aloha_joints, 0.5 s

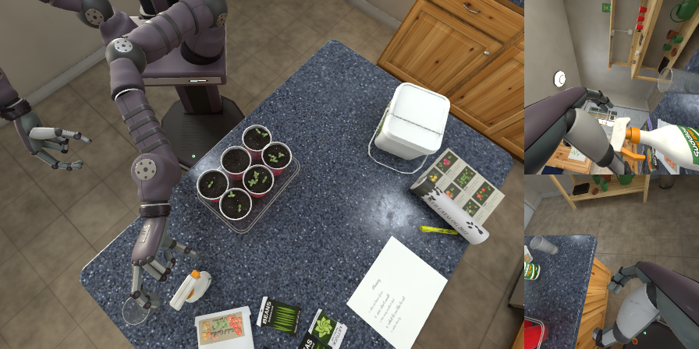R joints 68 25 68 110 143 -38 -95, 569 -172 191, 14 78 -61, 53 -58 -61, 70, tips 15 0 140, 24 85 140, 6 84 140, -9 32 70, -23 32 63. L joints -46 94 -92 73 -26 -24 53, 908 116 219, 67 45 -59, -73 54 -43, 114, tips 15 23 138, 24 -107 141, 6 -108 141, -9 -32 70, -22 -32 62. Torso joints 578. Camera 877 297 834, -32 6 -94, 6 100 4
[-0.798, 1.633, -1.604, 1.271, -0.448, -0.418, 0.919, 1.00, 0.015, 0.023, 0.138, 0.024, -0.107, 0.141, 0.006, -0.108, 0.141, -0.009, -0.032, 0.070, -0.022, -0.032, 0.062, 1.190, 0.435, 1.189, 1.913, 2.497, -0.669, -1.664, 0.61, 0.015, 0.000, 0.140, 0.024, 0.085, 0.140, 0.006, 0.084, 0.140, -0.009, 0.032, 0.070, -0.023, 0.032, 0.063, 0.578]

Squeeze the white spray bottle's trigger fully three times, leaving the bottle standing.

[-0.982, 1.507, -1.580, 1.446, -0.604, -0.412, 0.945, 1.00, 0.015, 0.024, 0.138, 0.024, -0.107, 0.141, 0.006, -0.108, 0.141, -0.009, -0.032, 0.070, -0.022, -0.032, 0.063, 1.189, 0.433, 1.190, 1.910, 2.499, -0.672, -1.663, 0.61, 0.015, 0.000, 0.140, 0.023, 0.085, 0.140, 0.006, 0.084, 0.140, -0.009, 0.032, 0.070, -0.023, 0.032, 0.063, 0.576]
